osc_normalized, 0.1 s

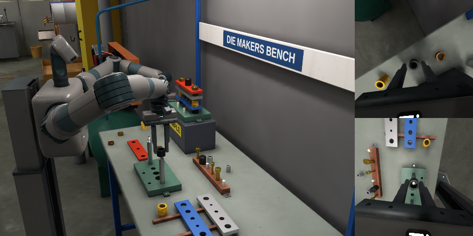R 459 -231 192, 0 0 -100, -99 -16 1, 35. L 535 485 38, 0 0 -100, 99 -15 0, 52. Base. Camera 393 -1531 832, 10 93 -36, 99 -11 -2

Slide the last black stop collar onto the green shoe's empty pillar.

[0.000, -0.002, -0.065, 0.000, 0.000, 0.000, 1.00, 0.001, 0.000, -0.009, 0.000, 0.000, 0.000, 0.19, 0.000, 0.000, 0.000]
